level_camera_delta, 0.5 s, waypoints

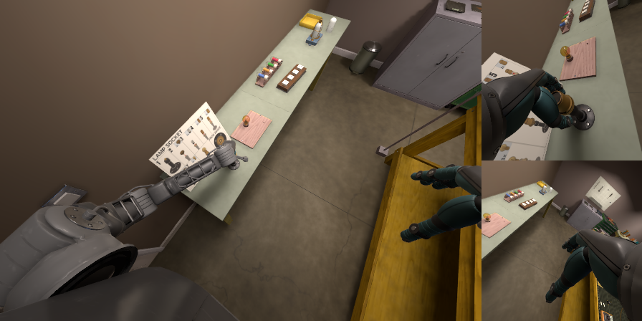R 300 280 49, 0 100 0, 57 0 82, 96, tips 15 -12 123, 21 106 124, 4 106 125, -13 107 122. L -46 762 391, 0 100 -1, 1 -1 -100, 52, tips 15 -13 124, 24 -80 125, 6 -80 126, -10 -40 66. Base. Camera 1746, 0 91 43, 100 0 0

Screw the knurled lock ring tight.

R500501500 L502500499500440502501t500500500i500500500m500500500r500500499 B500500500
